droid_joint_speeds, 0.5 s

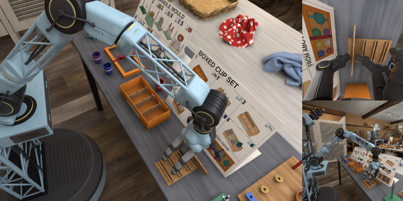R joints 13 42 -33 83 23 62 119, 688 -417 59, -2 0 -100, -98 -19 2, 11, tips 0 -19 176, 30 108 167, 0 16 178, -30 109 167. Torso joints 335. Base. Camera 415 -714 863, 20 57 -80, 94 -33 0

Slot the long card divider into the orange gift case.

[0.00, 0.01, 0.00, 0.01, 0.01, -0.02, -0.01, 0.92, 0.000, 0.000, 0.000, 0.000, 0.015, -0.008, 0.000, 0.000, 0.000, 0.000, 0.016, -0.008, 0.000, 0.000, 0.000, 0.000]
